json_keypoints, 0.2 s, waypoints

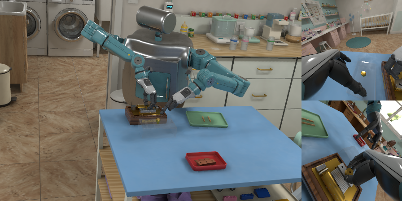R 475 52 889, 0 0 -100, 67 74 0, 19, tips 15 29 124, 24 62 125, 7 63 125. L 577 172 938, -19 -47 -86, -92 39 0, 68, tips 15 9 124, 15 -103 125, 6 -44 74. Base. Camera 2238 413 1680, -90 -18 -39, -23 97 9
{"right": {"points": [475.0, 51.9, 1008.5, 461.5, 37.5, 888.6, 487.6, 66.4, 888.5], "thumb": [15.2, 28.6, 124.2], "index": [23.8, 62.2, 125.1], "middle": [6.7, 63.0, 125.1]}, "left": {"points": [600.7, 228.3, 1041.7, 537.0, 189.5, 937.9, 617.7, 155.2, 938.3], "thumb": [15.2, 9.4, 123.9], "index": [15.2, -102.7, 124.7], "middle": [6.4, -43.8, 74.1]}, "base": [0.0, 0.0, 0.000]}

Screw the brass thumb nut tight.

{"right": {"points": [476.1, 53.1, 1008.4, 465.1, 47.9, 888.5, 486.8, 58.1, 888.4], "thumb": [17.0, 46.3, 119.0], "index": [22.4, 55.3, 123.0], "middle": [6.3, 56.8, 122.4]}, "left": {"points": [600.6, 228.6, 1041.5, 537.0, 189.8, 937.7, 617.6, 155.5, 938.1], "thumb": [15.3, 8.8, 123.9], "index": [15.3, -102.6, 124.4], "middle": [6.4, -43.8, 74.2]}, "base": [-0.1, -0.1, 0.000]}
